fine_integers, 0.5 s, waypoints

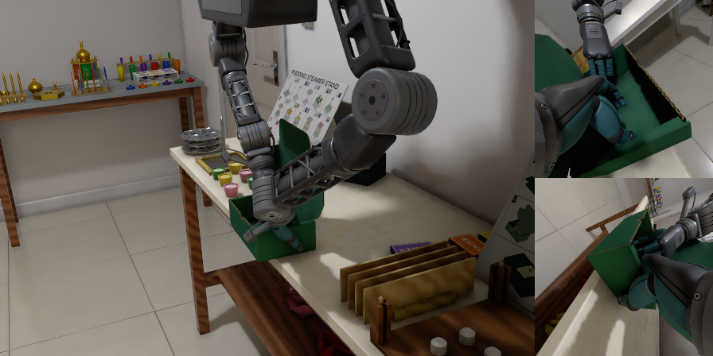R 14 -112 821, 55 -4 -84, 6 100 0, 14, tips 16 40 122, 21 70 125, 5 69 124, -12 67 121. L 5 36 817, 0 0 -100, 4 100 0, 57, tips 15 -10 124, 20 -81 125, 4 -83 125, -13 -85 122. Base. Camera -488 -1181 1427, 35 87 -35, 92 -40 -5
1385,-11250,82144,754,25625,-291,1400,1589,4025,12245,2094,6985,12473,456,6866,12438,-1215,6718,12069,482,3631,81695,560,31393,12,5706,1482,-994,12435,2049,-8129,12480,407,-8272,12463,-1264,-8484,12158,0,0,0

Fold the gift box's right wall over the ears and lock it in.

1206,-10859,82244,556,25614,404,29,1821,6401,11140,2094,6117,12277,431,6424,12281,-1219,6603,12080,585,4075,80793,549,31349,-45,5931,1515,-958,12476,2060,-8289,12530,402,-8422,12503,-1269,-8538,12158,3,0,-1
